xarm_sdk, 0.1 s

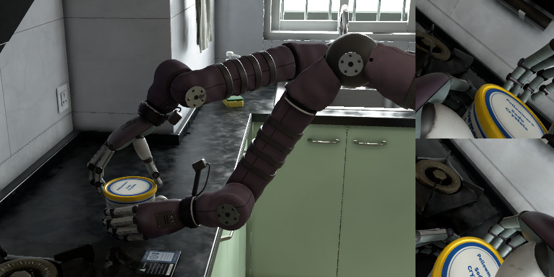R 837 82 113, 1 2 -100, 92 39 1, 111, tips 16 -23 138, 22 103 140, 4 103 140, -13 97 136, -27 99 121. L 832 91 63, 66 -68 -31, -72 -70 0, 99, tips 15 19 139, 22 -96 141, 5 -95 142, -12 -94 137, -28 -93 121. Camera 494 1206 611, 14 -94 -32, -99 -15 -1
right.set_servo_cartesian([837.1, 82.4, 113.0, 179.2, -1.1, 113.1])
right.set_gripper_position(824)
right.move_thumb(15.5, -22.6, 138.1)
right.move_index(21.7, 103.0, 140.1)
right.move_middle(3.6, 103.4, 139.9)
right.move_ring(-12.7, 97.4, 136.0)
right.move_little(-27.4, 98.9, 120.9)
left.set_servo_cartesian([832.3, 90.5, 62.7, -179.4, -72.1, -46.5])
left.set_gripper_position(739)
left.move_thumb(15.2, 18.8, 139.2)
left.move_index(21.6, -95.8, 141.2)
left.move_middle(4.7, -95.1, 141.6)
left.move_ring(-12.2, -93.8, 136.7)
left.move_little(-27.8, -92.8, 121.0)

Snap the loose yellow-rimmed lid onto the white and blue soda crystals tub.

right.set_servo_cartesian([837.2, 82.6, 115.5, 179.2, -1.1, 113.2])
right.set_gripper_position(715)
right.move_thumb(15.5, 0.9, 144.1)
right.move_index(20.7, 89.5, 141.6)
right.move_middle(4.0, 94.6, 140.4)
right.move_ring(-12.0, 93.6, 136.0)
left.set_servo_cartesian([832.0, 90.4, 62.6, -179.3, -72.1, -46.7])
left.set_gripper_position(627)
left.move_thumb(14.6, 1.9, 143.2)
left.move_index(20.5, -80.3, 140.7)
left.move_middle(3.7, -88.2, 140.6)
left.move_ring(-12.0, -90.2, 136.7)
